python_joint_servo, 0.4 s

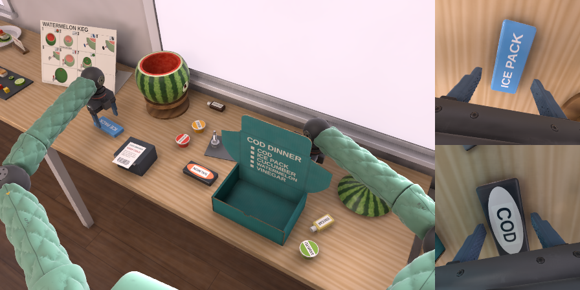R joints 95 30 -95 85 94 -87 -28, 884 -93 27, 0 0 -100, 99 -12 0, 75. L joints 94 65 -88 65 89 -95 75, 838 761 68, 0 0 -100, 97 -26 0, 82. Torso joints 533. Base. Camera -37 -165 1095, 63 30 -72, 39 -92 -5
right.servo_j([1.658, 0.526, -1.663, 1.488, 1.642, -1.524, -0.492])
right.gripper.move(0.075)
left.servo_j([1.634, 1.141, -1.536, 1.139, 1.553, -1.654, 1.304])
left.gripper.move(0.082)
torso.move(0.533)
base.move(0.000, 0.000, 0.000)

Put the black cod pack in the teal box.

right.servo_j([1.642, 0.527, -1.665, 1.490, 1.627, -1.511, -0.490])
left.servo_j([1.634, 1.141, -1.535, 1.140, 1.553, -1.654, 1.304])
torso.move(0.534)
